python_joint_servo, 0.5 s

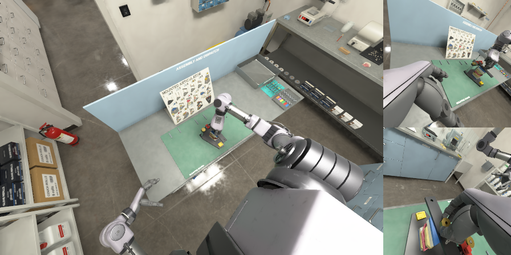R joints -5 39 94 73 -105 -110, 291 -409 165, -3 0 -100, -45 89 1, 16, tips 15 31 124, 22 62 126, 5 63 124, -12 43 55, -28 40 51. L joints -14 6 120 60 -90 8, 298 94 244, -50 -67 -55, -86 47 21, 96, tips 15 12 123, 26 -105 124, 5 -106 125, -16 -106 122, -40 -102 103. Torso joints 752. Base. Head -48 66. Camera 200 -44 962, 27 -30 -91, -74 -67 0
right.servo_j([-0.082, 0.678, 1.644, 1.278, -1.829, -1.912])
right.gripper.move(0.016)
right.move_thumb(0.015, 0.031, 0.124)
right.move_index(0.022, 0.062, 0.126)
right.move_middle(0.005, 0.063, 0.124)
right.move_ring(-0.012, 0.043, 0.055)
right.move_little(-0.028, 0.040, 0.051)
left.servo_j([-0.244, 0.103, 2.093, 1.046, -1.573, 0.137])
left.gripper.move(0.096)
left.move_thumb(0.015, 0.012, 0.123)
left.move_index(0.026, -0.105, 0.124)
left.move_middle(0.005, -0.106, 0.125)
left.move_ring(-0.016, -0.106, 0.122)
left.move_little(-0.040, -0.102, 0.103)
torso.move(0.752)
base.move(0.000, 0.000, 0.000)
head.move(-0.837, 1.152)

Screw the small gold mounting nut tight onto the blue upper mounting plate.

right.servo_j([-0.178, 0.772, 1.687, 1.410, -1.594, -1.704])
right.gripper.move(0.002)
right.move_thumb(0.017, 0.045, 0.120)
right.move_index(0.021, 0.054, 0.123)
right.move_middle(0.005, 0.057, 0.122)
right.move_ring(-0.012, 0.042, 0.056)
right.move_little(-0.027, 0.040, 0.051)
